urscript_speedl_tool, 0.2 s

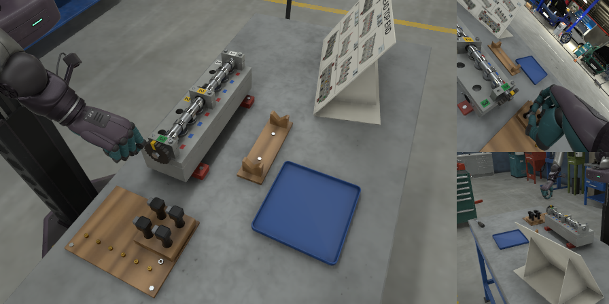R -241 522 444, 0 100 0, 99 0 -14, 0, tips 17 35 106, 19 56 108, 7 45 64, -10 42 57, -22 41 52. Base. Camera 1568, -4 76 65, 100 5 0

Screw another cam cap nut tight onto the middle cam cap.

speedl(in_tool([0.228, 0.071, -0.016, 0.00, 0.01, 0.11]), a=5)
rq_move(255)
set_thumb([0.000, 0.000, 0.000])
set_index([0.000, 0.000, 0.000])
set_middle([0.000, 0.000, 0.000])
set_ring([0.000, 0.000, 0.000])
set_little([0.000, 0.000, 0.000])
set_base([0.000, 0.000, 0.00])
